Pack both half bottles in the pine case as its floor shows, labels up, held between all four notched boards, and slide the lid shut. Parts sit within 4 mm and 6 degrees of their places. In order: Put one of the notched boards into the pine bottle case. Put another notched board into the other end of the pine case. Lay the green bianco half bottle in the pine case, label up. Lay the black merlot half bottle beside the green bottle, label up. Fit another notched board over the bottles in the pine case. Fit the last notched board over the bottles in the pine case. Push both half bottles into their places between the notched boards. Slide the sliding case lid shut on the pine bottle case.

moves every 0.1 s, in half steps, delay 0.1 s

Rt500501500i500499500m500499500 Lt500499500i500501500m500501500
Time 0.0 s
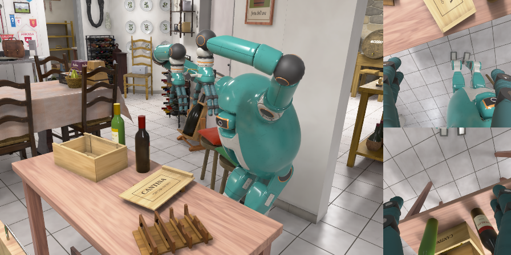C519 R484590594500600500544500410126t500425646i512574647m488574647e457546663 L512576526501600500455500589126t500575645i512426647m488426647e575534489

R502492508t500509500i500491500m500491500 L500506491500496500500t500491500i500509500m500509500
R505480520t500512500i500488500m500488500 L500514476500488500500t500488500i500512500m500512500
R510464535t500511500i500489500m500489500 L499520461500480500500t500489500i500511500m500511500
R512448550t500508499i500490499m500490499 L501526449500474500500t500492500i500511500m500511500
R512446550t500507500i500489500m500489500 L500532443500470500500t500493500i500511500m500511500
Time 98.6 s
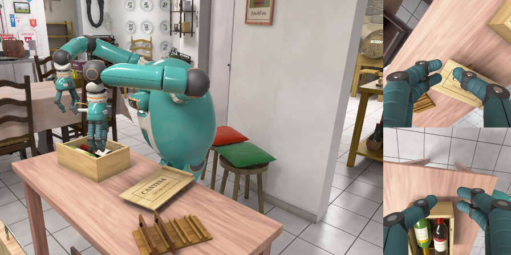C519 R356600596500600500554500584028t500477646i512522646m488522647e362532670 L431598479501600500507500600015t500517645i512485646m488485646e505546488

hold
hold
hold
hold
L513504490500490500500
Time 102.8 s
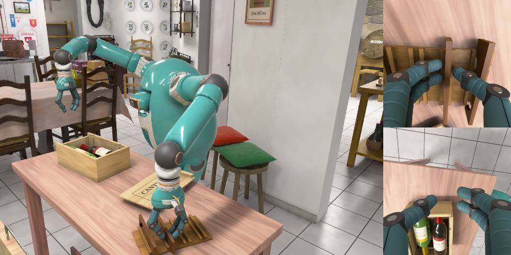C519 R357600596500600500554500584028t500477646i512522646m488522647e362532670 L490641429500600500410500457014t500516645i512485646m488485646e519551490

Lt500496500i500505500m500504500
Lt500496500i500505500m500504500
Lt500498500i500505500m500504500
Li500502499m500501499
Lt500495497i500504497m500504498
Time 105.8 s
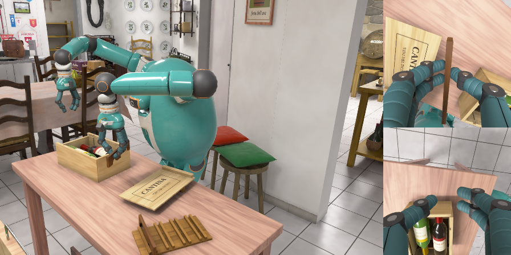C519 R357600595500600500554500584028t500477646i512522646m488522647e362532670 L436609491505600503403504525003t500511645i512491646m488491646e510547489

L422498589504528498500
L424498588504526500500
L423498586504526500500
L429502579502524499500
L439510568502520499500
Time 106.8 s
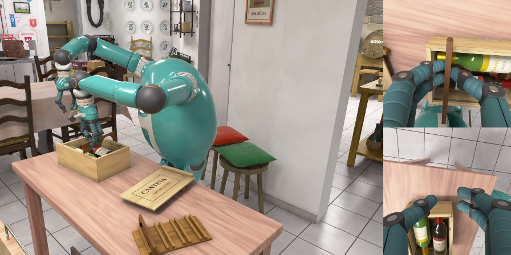C519 R357600595500600500554500584028t500477646i512522646m488522647e362532670 L408613524508600505417504556003t500511645i512491646m488491646e470560487

hold
L504502509
L510506517
L514508525499500498500
L514508526
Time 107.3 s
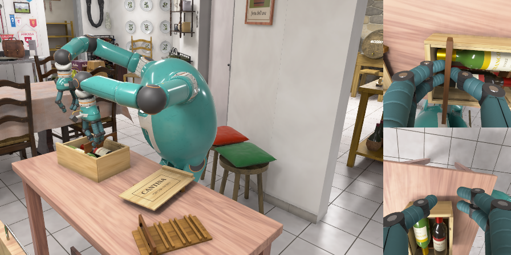C519 R357600595500600500554500584028t500477646i512522646m488522647e362532670 L410614526508600505417504556003t500511645i512491646m488491646e471560487

L509510520
L505512511e498498501
L503514505502500499500
L501512502
L502510499
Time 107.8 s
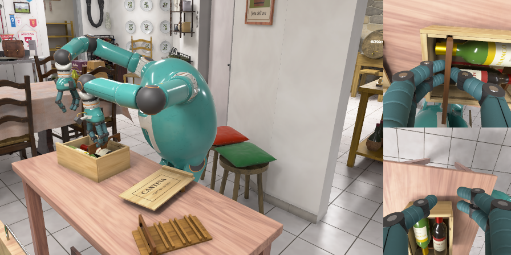C519 R357600595500600500554500584028t500477646i512522646m488522647e362532670 L412617530509599505417505556003t500511645i512491646m488491646e470560487

L501506497500498500500
L501504497498498501500
L498504496496498502500
L497506499495500503500
L498508501494502505500
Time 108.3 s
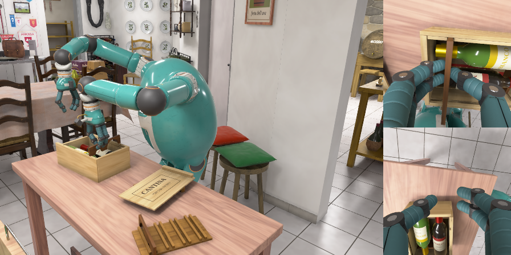C519 R357600596500600500554500584028t500477646i512522646m488522647e362532670 L412619529508600503417505555003t500511645i512491646m488491646e471561487

L500506500495502504500
L502506499496502502500
L502506499
L500506500498500501500
L499508503
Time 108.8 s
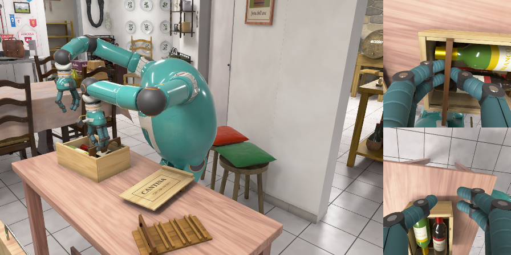C519 R357600596500600500554500584028t500477646i512522646m488522647e362532670 L412620530506600500418505557003t500511645i512491646m488491646e470562487

L499510503496498502500
L500510500
L502508499498500501500
L502510499
L500510500
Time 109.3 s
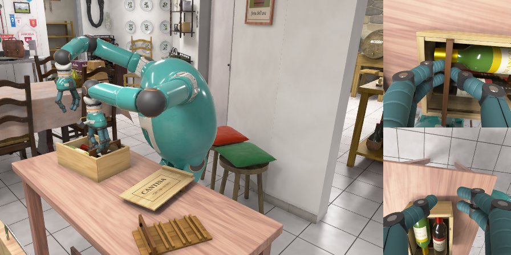C519 R357600596500600500554500584028t500477646i512522646m488522647e362532670 L412623530504600498417505556003t500511645i512491646m488491646e470562487

L498506501
hold
L500500500
hold
L500502500
L498510501496500495500
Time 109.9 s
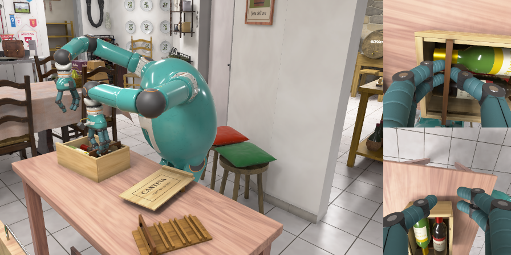C519 R357600595500600500554500584028t500477646i512522646m488522647e362532670 L412624530504600498417505556003t500511645i512491646m488491646e470563487

L498518501490500489500
L496520502487500482500
L496520502485500478500
L496520502486500480500
L498518501489500485500
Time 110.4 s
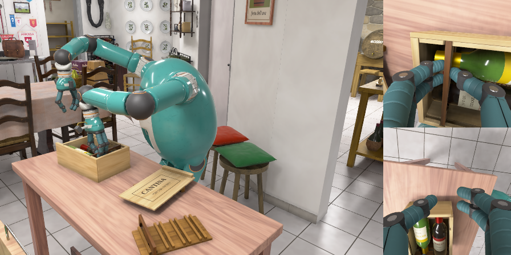C519 R357600596500600500554500584028t500477646i512522646m488522647e362532670 L412629530518598488419522555003t500511644i512491646m488490646e461566490

L498516501494500492500t500493497i500509496m500508496
L500516500
hold
hold
hold
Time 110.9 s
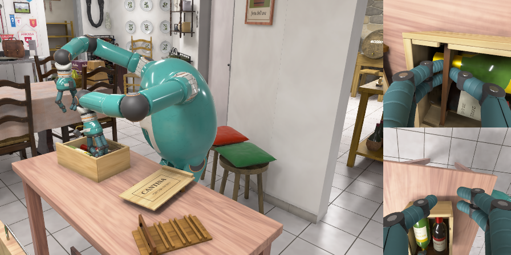C519 R357600596500600500554500584028t500477646i512522646m488522647e362532670 L412632530523596484421528554003t500511644i512491647m488490646e456568493

Lt500496499i500504498m500504498
Lt500501500i500501500m500501500
Lt500502500i500499500m500499500
Lt500503500i500498500m500498500
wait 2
Li500497500m500498500
Lt500501501
hold
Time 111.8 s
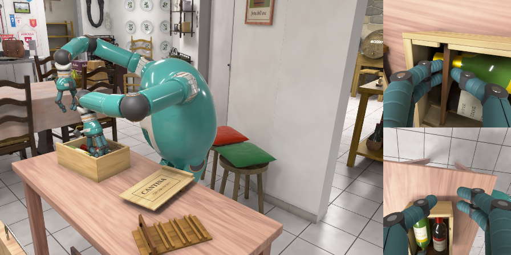C519 R357600595500600500554500584028t500477646i512522646m488522647e362532670 L412632530523596484421528554009t500514644i512488647m488487646e456568492

Lt500501501m500499500
hold
L498492501t500501501
L496478502e496480500
L495458504t500502500i500499500m500499500e493454503
L492442506e490440507
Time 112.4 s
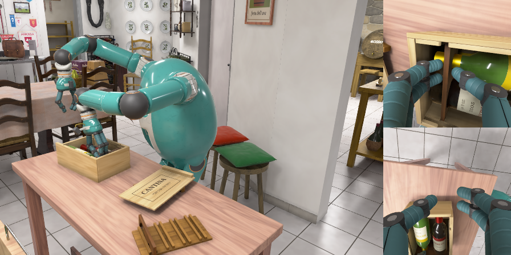C519 R357600595500600500554500584028t500477646i512522646m488522647e362533670 L411629530523596484421528554012t500515646i512486647m488486646e456566493

L504440485501494502500e518446496
L532456445500484504500
L552464414499478507500
L563470404499476507500
L563470404500476509500
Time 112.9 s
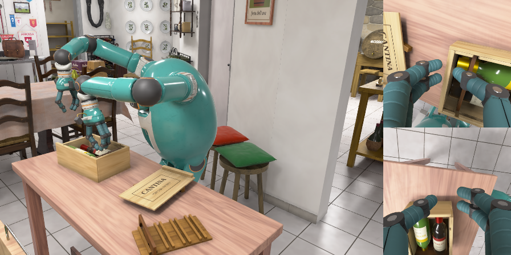C519 R357600595500600500554500584028t500477646i512522646m488522647e362533670 L418616518521597486413525543015t500517645i512485647m488485646e467554489

L563470407500476509500
L561468408499476507500
L562470405499476507500
L561472403500476509500
L562474405500476509500
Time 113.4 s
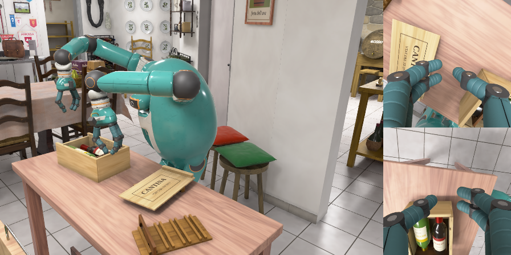C519 R357600595500600500554500584028t500477646i512522646m488522647e362533670 L435607492516598490404517522015t500517645i512485647m488485646e497547487

L562482405499476507500
L562496405499474507500
L563510402501474506500
L561524403501476506500
L560532406501476506500
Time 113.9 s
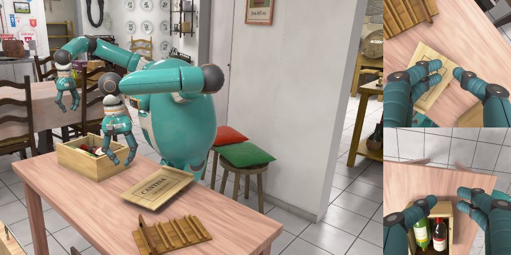C519 R357600596500600500554500584028t500477646i512522646m488522647e362533670 L451606465511599494401511499015t500517645i512485647m488485646e516543491

L560536406501476506500
L560536406502476508500
L558536407502474508500
L558536407501474506500
L558536407501476506500
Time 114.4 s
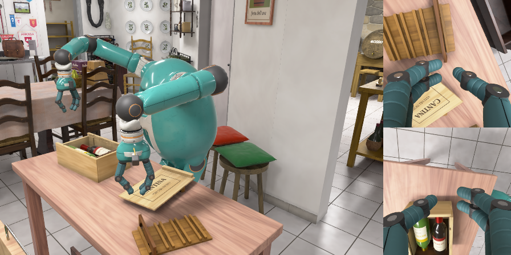C519 R357600596500600500554500584028t500477646i512522646m488522647e362533670 L468616440505600498403504475015t500517645i512485647m488485646e518544492

L556536412501478506500
L550538422501480506500
L537538441500484504500e464532484
L519538469e476520491
L506526489498496501500
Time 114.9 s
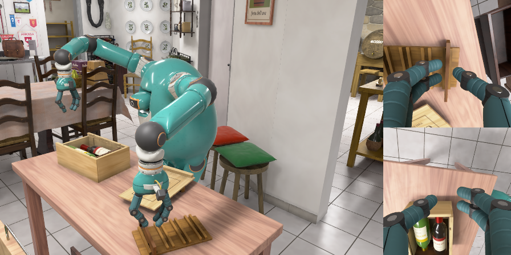C519 R357600595500600500554500584028t500477646i512522646m488522647e362532670 L480626420500600500409500459015t500517645i512485647m488485646e510553487

hold
hold
hold
L500500500
L497508504
L493522512500502500500
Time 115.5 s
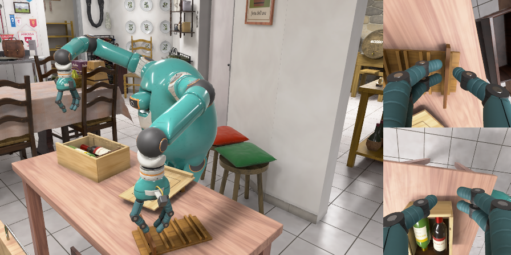C519 R357600595500600500554500584028t500477646i512522646m488522647e362532670 L481629419500600500409500458015t500517645i512485647m488485646e509554487

L490534520
L490540520
L492542515
L496540506
L498528501
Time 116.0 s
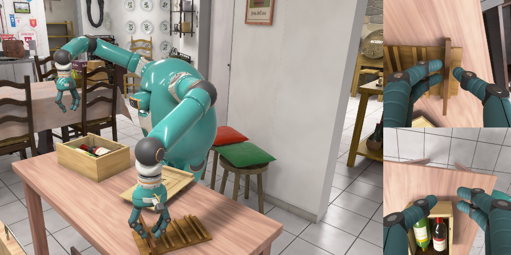C519 R357600596500600500554500584028t500477646i512522646m488522647e362532670 L478637423500600500409500459015t500517645i512485647m488485646e510555487

hold
hold
Lt500496500i500505500m500503500
Lt500495500i500506500m500504500
L500500500t500495500m500504500
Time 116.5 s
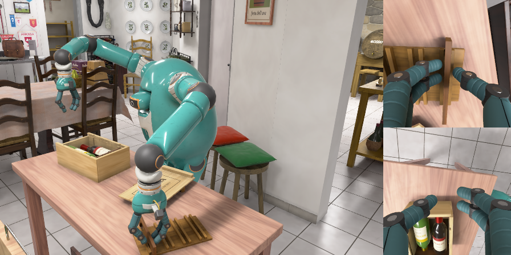C519 R357600596500600500554500584028t500477646i512522646m488522647e362532670 L478641423500600500409500459014t500516645i512485647m488485646e509557487

Lt500495500i500506499m500504500
Lt500499500i500501499m500504500
Lm500505500
Lt500497499i500503499m500501500
Lt500492497i500506498m500503498
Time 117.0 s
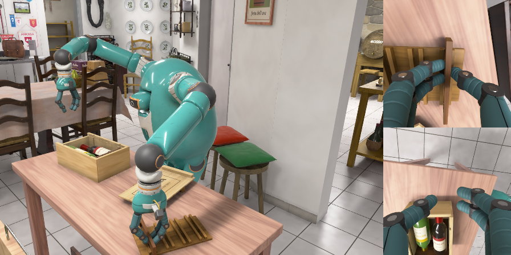C519 R357600596500600500554500584028t500477646i512522646m488522647e362532670 L478641423500600500409500459006t500513646i512489647m488490647e509557487

Lt500488495i500509497m500506497
Lt500488495i500510497m500507497
Li500510496
hold
Lm500508496
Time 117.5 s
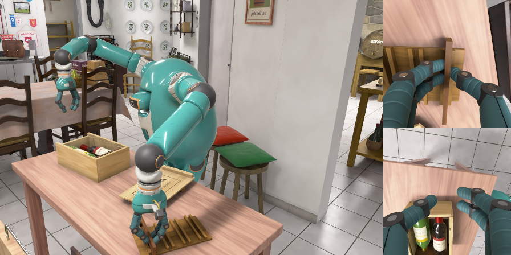C519 R357600595500600500554500584028t500477646i512522646m488522647e362532670 L478641423500600500409500459003t500510645i512490647m488490646e509557487

hold
hold
L500484500
L499464503500502500500
L493444514499512498500
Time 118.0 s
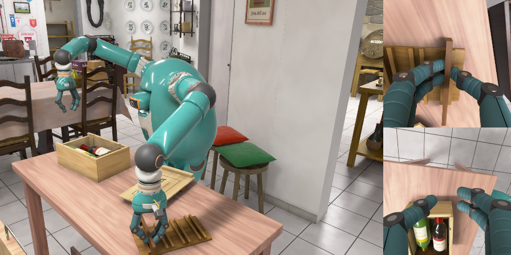C519 R357600595500600500554500584028t500477646i512522646m488522647e362532670 L478640423500600500409500459003t500511645i512491647m488490646e510556487

L484438532499526498500
L468448555498544501500
L457466573498558501500
L452476582497566499500
L450478583497568499500
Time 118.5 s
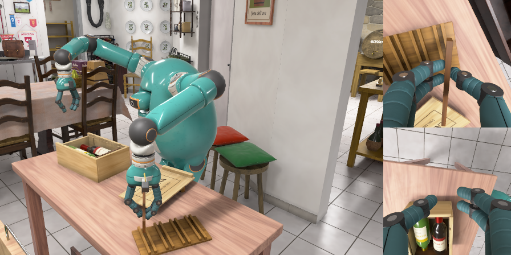C519 R357600596500600500554500584028t500477646i512522646m488522647e362532670 L472627435500600499401500489003t500511645i512491647m488490646e518547491

L450478583500568500500
L452480582500566500500
L452480582500566500500
L450478583497566499500
L450478583497566499500
